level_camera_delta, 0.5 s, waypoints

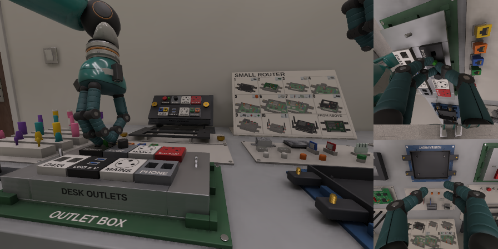R 264 -82 202, 0 100 0, -99 0 11, 30, tips 0 -24 146, 12 23 147, -12 23 147. L -150 69 285, 10 97 -24, 42 17 89, 0, tips 0 8 145, 12 -12 147, -12 -3 145. Base. Camera 133, 0 16 99, 100 0 0

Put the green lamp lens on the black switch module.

R500500500499500500501t500500500i500500500m500500500 L500501500500500500510t500508500i500494499m500492501 B500500500
